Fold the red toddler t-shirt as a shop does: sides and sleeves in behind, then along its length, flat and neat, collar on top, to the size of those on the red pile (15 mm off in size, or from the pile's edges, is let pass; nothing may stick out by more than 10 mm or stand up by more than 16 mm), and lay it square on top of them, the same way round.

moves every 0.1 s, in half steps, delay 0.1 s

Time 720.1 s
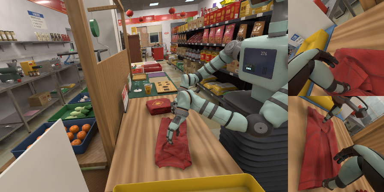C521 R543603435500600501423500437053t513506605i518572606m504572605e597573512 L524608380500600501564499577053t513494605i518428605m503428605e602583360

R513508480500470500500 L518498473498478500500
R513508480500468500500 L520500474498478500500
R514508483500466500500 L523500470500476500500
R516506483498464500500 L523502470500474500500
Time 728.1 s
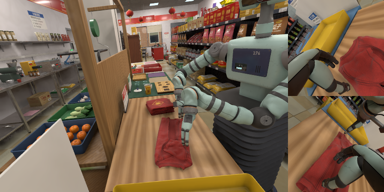C521 R545604430500600501476501403053t513506605i518572606m504572605e568565523 L536604373500600500538500593052t513493605i518428605m503428606e612581370

R510496519500510500500 L491496522500508500500 B501491524
R510496519500510500500 L491496522502508500500e487488495 B502491524
R508498518500510500500 L491498522502510500500e489488495 B502491524
R508498518500510500500 L489498522500510500500e490490500 B501491524
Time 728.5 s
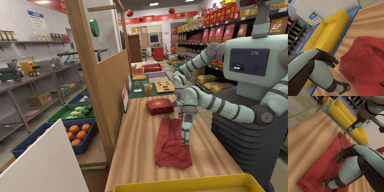C521 R545604430500600501476501403053t513506605i518572606m504572605e563565524 L536604373501600500537500593052t513493605i518428605m503428606e613579371

R511496517500508500500 L491496522500510500500 B501492523
R510498519500508500500 L493496521500510500500 B502492522
R509496516500508500500 L494496519502508500500 B502492521
R507498516500508500500 L492498519502508500500 B501492520
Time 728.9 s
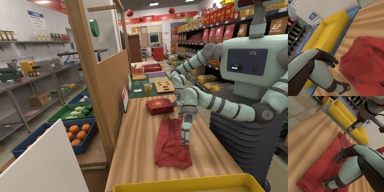C521 R545604430500600500476500403053t513506605i518572606m504572605e557565525 L536603373501600500537499593052t513493605i518428605m503428606e614577372

R507498516502508500500 L492498519500508500500 B501493520
R509496516502508500500 L494496519500508502500 B501493519
R509496514500508500500 L496496518500508502500 B501493518
R508498512500506500500 L496496516500506500500 B501494517
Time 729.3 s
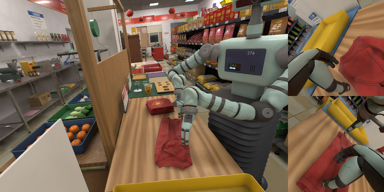C521 R545604430500600501476501403053t513506605i518572606m504572605e553565526 L536604373500600500538500593052t513493605i518428605m503428606e615577374

R508498512500506500500 L494496515502506500500 B501495515
R508498512500506500500 L495496511502506500500 B501495514
R506496510500506500500 L496498509500504500500 B501495513
R506496510500504500500 L497498512500504500500 B501495512
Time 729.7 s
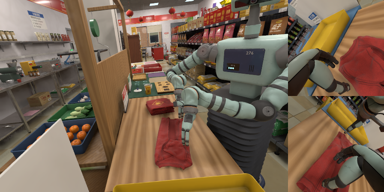C521 R545604430501600501476501403053t513506605i518572606m504572605e549565526 L536604373501600500537499593052t513493605i518428605m503428606e615576375

R506498510500504500500 L498496510500504500500 B501496510
R505498507 L498496508500504500500 B501497509
R505496503502502500500 L499498506 B500498507
R505496503 L501496504500502502500 B500498506
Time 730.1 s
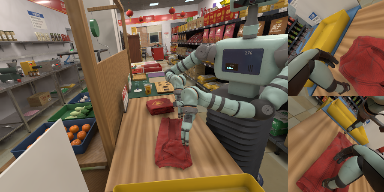C521 R545604430501600501476501403053t513506605i518572606m504572605e546564525 L536604373501600500537499593052t513493605i518428605m503428606e616575376

R505496503500502500500 L501496504500502502500 B500498504
B500499503
L502496502
hold
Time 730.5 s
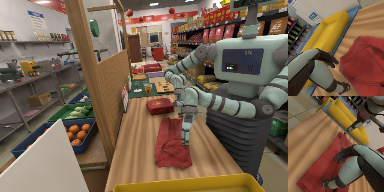C521 R545604430501600501476501403053t513506605i518572606m504572605e546564525 L536603373501600500537500593052t513493605i518428605m503428606e616575376

hold
hold
hold
R495496503t500501500m500498500 L506496510500502500500t500499500i500502500m500502500
R488496508t500507500i500494500m500493500 L508496518500506500500t500493500i500507500m500508500e503502495
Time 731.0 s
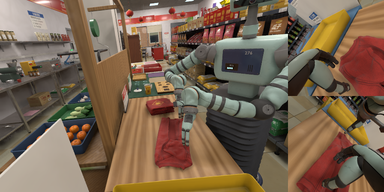C521 R545604430501600501476501403053t513506605i518572606m504572605e546564526 L536603373500600500537500593052t513493605i518428605m503428606e616575376

R481496512t500511500i500489500m500489500 L512498529500510500500t500497500i500505500m500505500e505500489
R474496515500498502500t500504500i500498500m500499500 L516498537500512500500t500494500i500504500m500502499e507502489
R470496516i500499500m500499500 L519498543500514500500t500499500m500502500e506502491
R470496516500498500500t500503500i500496500m500497500 L517498549500516500500t500496500i500505500m500505500e506506499
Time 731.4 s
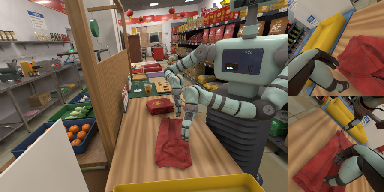C521 R540604433500600501477501403039t513514605i518566606m504566605e545560529 L538604380500600500544500590042t513488605i518434605m503433605e617576374

R469496518500498500500t500505499i500494499m500497500 L517498553502518500500t500496500e504504501
R472498516498498502500t501512498i500490498m500496499 L517500553502518500500t500496500e501500496
R474498515t500501500i500499500m499500500 L515500551500516500500t500496500i500503500e500500502
R478496514500498500500t500505500i500496500m500498500 L515498551500516500500t501489498i499507499m500504499e500502508
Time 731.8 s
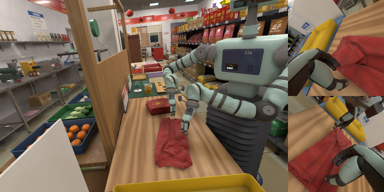C521 R532604437500600500479500402027t513521604i518558605m503562605e545556532 L542604393500600499557501582032t513484605i518439605m503438605e618577375

R481496512t500497501i500503501 L515498551500518500500t500498500i500501500m500501500e497498503
R483498511500498502500m500499500 L515498553500518500500t500501500i500498500e492492498
R485500511500498502500t500497500 L513500552502518500500e489490502
R485500511500498500500 L510498554502518500500m500499500e487488503
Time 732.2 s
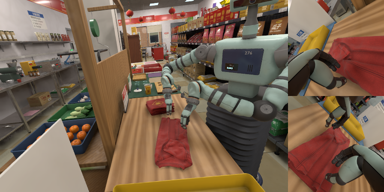C521 R528604439500600500480500402029t513519605i518560605m503561605e545554534 L544604403499600499566501575028t513481604i518440605m503440605e617576375

R486502509500498500500 L512498554500518500500e481482502
R488502509498498502500 L512500554500518500500e480478499
R490502508 L510500554500518500500e477474501
R490504508500498500500 L510500554500516500500e475472502
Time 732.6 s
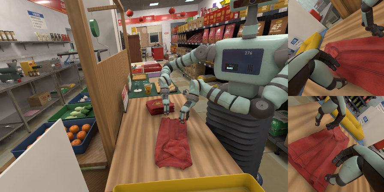C521 R524605441500600499481499402031t513518604i518561606m503561605e545552535 L546605415499600499576502565030t513482604i518439605m503439605e613572376

R494506507500498500500 L511502552500516500500e474472504
R497506505 L509504549502516502500e476470507
R497510503498500502500 L509508549500516502500e473464510
R499514504496500501500 L511514552500516502500e470460516
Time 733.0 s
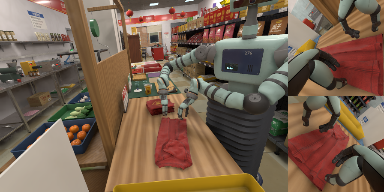C521 R522607443500600498482498402031t513518604i518561606m503561605e546553535 L547606427498600498583503555030t513482604i518439605m503439605e607565377

R501520504496500501500 L509524549499514504500e473466520
R502526502496500501500 L508530539499512504500e481476522
R502530500 L505532524e492492519
R502532500 L503532507e499504512
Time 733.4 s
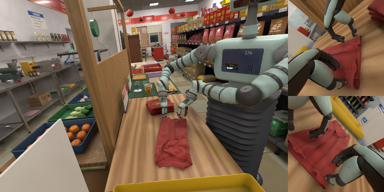C521 R522613443499600495482495402031t513518604i518561606m503561605e548557536 L549613437495600497588505547030t513482604i518439605m503439605e603560382

R502528498 L504530501e502508509
R502522498 L504522501
R504510499 L502510498
L502500498
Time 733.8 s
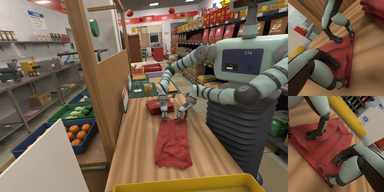C521 R522619443499600495482495402031t513518604i518561606m503561605e550560535 L549619437496600498588505547030t513482604i518439605m503439605e604562383

hold
hold
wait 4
L504496499
R502498500
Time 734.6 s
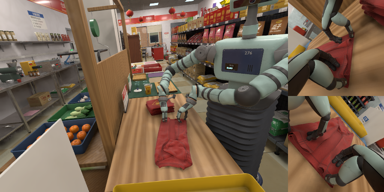C521 R522619443499600495482495402031t513518604i518561606m503561605e550560535 L549619437496600498588505547030t513482604i518439605m503439605e604562383

hold
hold
L502498498
R502498498 L502500498
R502500498 L502502500
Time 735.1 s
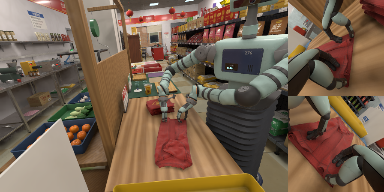C521 R522620443499600495482495402031t513518604i518561606m503561605e550560535 L549620437496600498588505547030t513482604i518439605m503439605e604562382

L502502500
R504500501 L502502498
L502502498
hold
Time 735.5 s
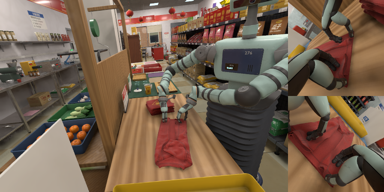C521 R522620443499600495482495402031t513518604i518561606m503561605e550560535 L549620437496600498588505547030t513482604i518439605m503439605e604562383

R502500498t500499501
hold
L502502500
Lt500501500
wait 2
Li500500501m501499501
Rt501499500
Lt500501501
hold
R502502500502500500500t501506500i500494500m500496501 L502502498500500498500t500496500i500507499m500505500
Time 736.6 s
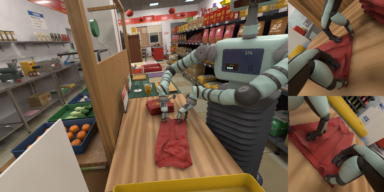C521 R522620443499600495482495402031t512518605i518561606m503561605e550560535 L549620437495600498588505547030t513482605i518439606m504439605e604562383

R500500498508498500500 L500502498504500493500t500494500
R500500498509498498500t500506500i500494500m500495500 L500500498504500491500t500494500i500507500m499505500
R502500498507500497500t500506500i500493500m500494500 L500500498504500493500t500495500i500505500m500505500
Rt500505500i500493500m500494500 L500502500t500495500i500506500m500505500
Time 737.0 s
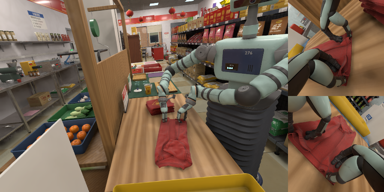C521 R522620443500600500483500401019t513523605i518555606m503556606e548560533 L548620437500600500588500547019t513476605i518445606m504445605e604561383

R504502501t500506500i500493500m500494500 Lt500495500i500507500m500505500
Rt500506499i500492499m500494499 L502502502t500495500i500506500m500505500
Rt500507499i500492499m500494499 L500502502t500494499i500507499m500505500
R502502502i500492499m500494500 L498502502t500494499i500508499m500505500
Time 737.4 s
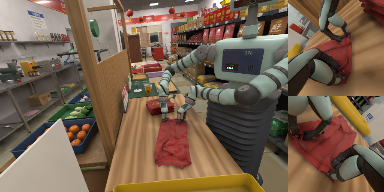C521 R522620443500600500483501401008t513528605i518548606m503549605e548560533 L548620437500600500588500547007t513471605i518451606m504451605e604561383

Rt500506500i500493499m500495500 Lt500495500m500505500
Rt500501500i500497499m500494500 Lt500496500i500506499m500505500
Rm500493499 Lt500494500i500501500m500505500
Rt500501499m500493499 Lt500492500m500505500
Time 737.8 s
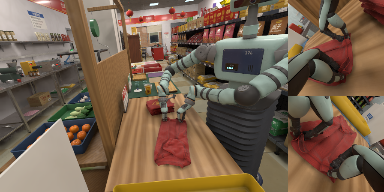C521 R522620443500600500483501401004t513528606i518544606m503545606e548560533 L547620437500600500588500547001t513469606i518455606m504456606e604561383

R502502502t500505499i500498499m500498499 Lt500497499i500501499m500506500
Rt501514496i499492497m501497498 Lt501491498i500505499m500502499
Rt502521493i498487495m501494496 L502502500t501482494i499512496m500506497
Rt502526490i498484493m501492496 Lt502474491i498516494m501508496
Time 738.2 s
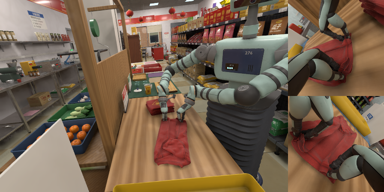C521 R522620443500600501483501401003t513527605i519541605m503543606e548560533 L547620437500600500588500547000t512469606i518456606m503458606e604561383

Lt503471489i498517493m501509496
hold
Rt503526490
Li498518492m500509495
hold
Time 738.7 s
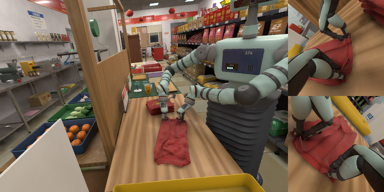C521 R522620443500600501483501401002t512528605i517541605m504542605e548560533 L547620437501600500588500547000t512468606i517456606m505458606e604561383

hold
L502502500
Li497517492
R500498500 L502498500
R500494498 L502492498
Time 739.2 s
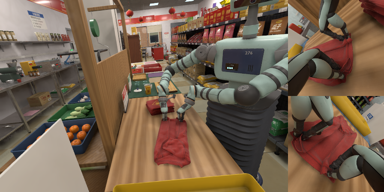C521 R522619443500600501483501401002t512528606i517541605m504542605e548560533 L547620437501600500588499547000t513468606i519456606m507458606e604561383

R501486494500500502500 L501486494
R500478490498500502500 L502476490
R501472486496500501500 L503470488498500502500e493482486
R502468484493500503500 L502468484493500503500e484466490
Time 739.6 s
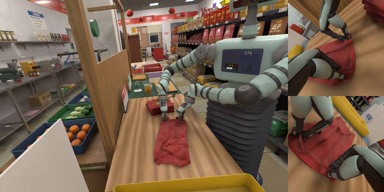C521 R521616441500600499483499401001t512528606i517541605m504542605e547558532 L547616435500600500588500547000t513468606i519456606m507458606e603559381

R500466482491500502500 L500468482491500502500e484464490
R498468481491500502500 L498468481491500502500e488472491
R497468479494500501500 L496468481
R497468479 L497470479498500500500e493478484
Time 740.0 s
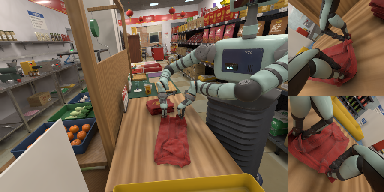C521 R520609437498600494483493402001t512528606i517541605m504542605e545557531 L546609431499600494588504547000t513468606i519456606m507458606e600553378

R499468477 L497470477e492472482
R499470477 L499470477
R499470477 L499468477
R499468477 L499468479
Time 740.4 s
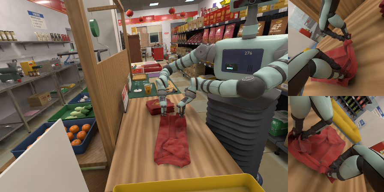C521 R519602431499600493483493402001t512528606i517541605m504542605e542556528 L545602425499600494588504547000t513468606i519456606m507458606e599548373

R497470477 L497470477
R497472477 L497472477
R497470477 L497472477
R497470477 L498472475
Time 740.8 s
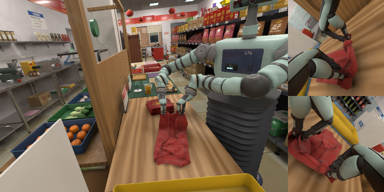C521 R518597427499600493483493402001t512528606i517541605m504542605e539555524 L544597421499600494588504547000t513468606i519456606m507458606e600545368

R498472475 L498472475
R498472473 L498472475
R498472473502500500500 L498472475502500500500
R498472475504500501500 L498472473504500499500
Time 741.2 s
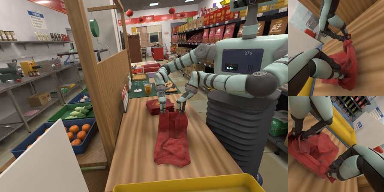C521 R517592421499600494483494402001t512528606i517541605m504542605e535553518 L543592416499600494588503547000t513468606i519456606m507458606e601542363

R496472472506500499500 L498474473504500499500
R497474470506500499500 L497476470506500499500
R497476470506500499500 L497476470506500499500
R498478471504500499500 L497478470504500499500
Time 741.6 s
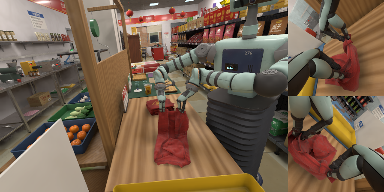C521 R516587415499600499483499401001t512528606i517541605m504542605e531550510 L542587409500600499588501547000t513468606i519456606m507458606e603539358

R497480470504500499500 L497480470504500499500
R497482469504500499500 L497484469506500499500
R497484469506500499500 L497486469506500499500
R497486470 L497488469504500499500
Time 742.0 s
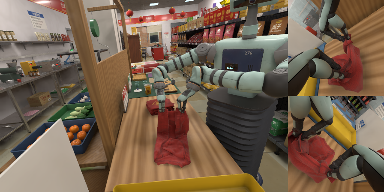C521 R514584409501600503483503401001t512528606i517541605m504542605e529548502 L540584403501600503588498547000t513468606i519456606m507458606e606538352

R498488475504500501500 L498490473504500499500
R498490481504500501500 L498490481
R501494488 L500492490
L501496496
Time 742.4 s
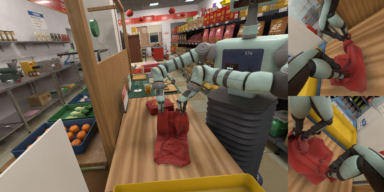C521 R514582404501600505483505402001t512528606i517541605m504542605e528547497 L539582398501600505588496546000t513468606i519456606m507458606e608538349

hold
hold
hold
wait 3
R501496494 L503496495502500500500
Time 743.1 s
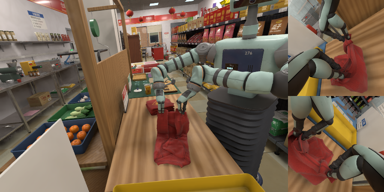C521 R514582404501600505483505402001t512528606i517541605m504542605e528547497 L539582398501600505588496546000t513468606i519456606m507458606e608538349

R499496487502500498500 L503498488
R499498479504500499500 L500498482504500499500
R498500473504502499500 L500500475504498499500
R497500470504502499500 L498502473504498499500
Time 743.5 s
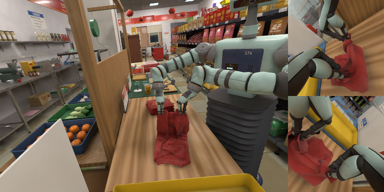C521 R513583401501600507483507402001t512528606i517541605m504542605e527547491 L539583396502600507588495547000t513468606i519456606m507458606e610538347

R495502470504500499500 L498504471504500499500
R495504470504500501500 L498504471506500501500
R495504470504500501500 L496506472504500501500
R494508472504500499500 L496510472504500499500
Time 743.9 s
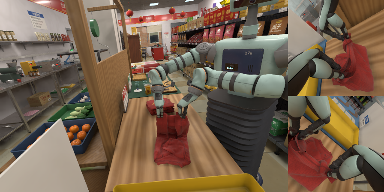C521 R511584395502599510482511402001t512528606i517541605m504542605e527547483 L538584389502599511588493547000t513468606i519456606m507458606e613540344

R496514474504500499500 L498514473504500499500
R496516474504500501500 L498516473504500501500
R496516474504500501500 L498518473504500501500
R495518476 L498520475504500499500
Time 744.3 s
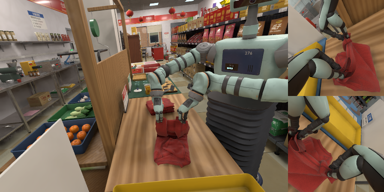C521 R509588389503599514483514403001t512528606i517541605m504542605e528547475 L536588383503599514588491546000t513468606i519456606m507458606e616543342

R495520478502500500500 L497520477
R495520478502500500500 L497520479502500500500
R497520479502500500500 L499520479502500500500
R496520481502500500500 L499520479502500500500
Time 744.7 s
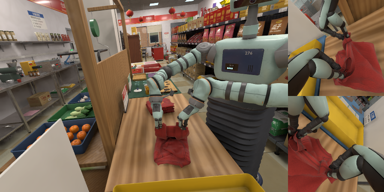C521 R508593384504599516483516403001t512528606i517541605m504542605e531549468 L535593378503599516588489546000t513468606i519456606m507458606e618546341

R496522481502500500500 L499522479502500500500
R498522481502500500500 L499522479502500500500
R498522481502500500500 L498522481502500498500
R498520483 L500522484
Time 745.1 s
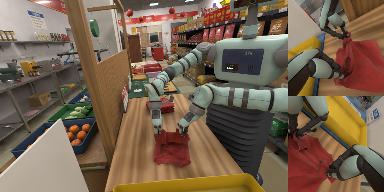C521 R506599379504598518483518403001t512528606i517541605m504542605e533550462 L534599374504598518588488546000t513468606i519456606m507458606e620548341

R499518487502500500500 L499520485502500500500
R500514492 L500514490
R499510494 L501508494
L500502498
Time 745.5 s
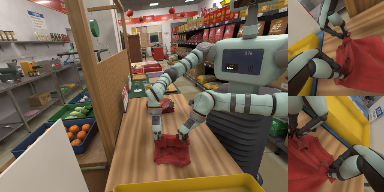C521 R506603376504598519483519403001t512528606i517541605m504542605e536550457 L534603371504598519588487546000t513468606i519456606m507458606e621550341

hold
hold
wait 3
L503498503
hold
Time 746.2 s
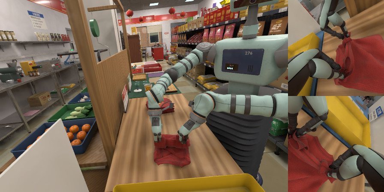C521 R505604376504598519483519403001t512528606i517541605m504542605e536550457 L534604370504598519588488546000t513468606i519456606m507458606e620550341

hold
L502496502
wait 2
R503500503504500499500 L502500500504500499500
R503502505508500500500 L502502498507500497500
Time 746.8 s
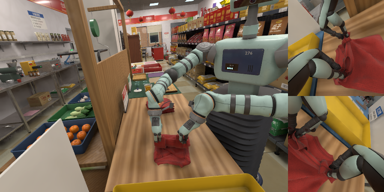C521 R505604376505598520483521404001t512528606i517541605m504542605e536550456 L534604371504598520588487545000t513468606i519456606m507458606e620551341

R503502507508500500500 L502502498509500498500
R505502505509500498500 L502502498508500500500
R505504505509500498500 L502504500508500500500
R505502505508500500500 L502504500509500498500
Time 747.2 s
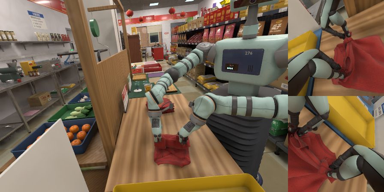C521 R506605377506596526483527405001t512528606i517541605m504542605e537549453 L534605371505596526588483544000t513468606i519456606m507458606e621551341

R503500505
hold
L502496500
hold
hold
